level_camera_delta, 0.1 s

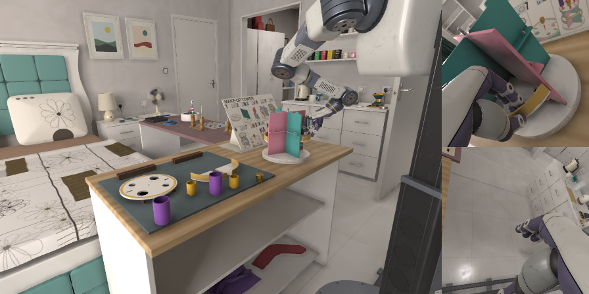R 865 -140 1139, 0 100 0, -19 0 98, 96, tips 15 -12 123, 21 106 124, 4 106 125, -13 107 122, -28 104 102. L 411 288 1128, -16 99 1, 96 16 -21, 0, tips 15 -38 124, 23 -52 125, 8 -52 125, -10 -43 56, -22 -42 51. Base. Camera 403, -1 29 96, 100 3 0

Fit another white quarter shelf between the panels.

R500500500 L495503502500500500501t502483494i498508497m498510494r500500500l501501501
